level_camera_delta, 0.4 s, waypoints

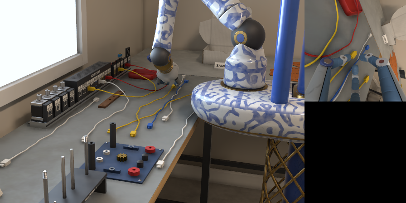R 91 486 1809, 22 57 79, 91 -41 4, 26, tips 0 -21 147, 18 10 147, -18 11 147. Base. Camera 527, 1 31 95, 100 -2 0

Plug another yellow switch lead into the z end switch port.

R505507516500501500501t500500500i500500500m500500500 B500500500
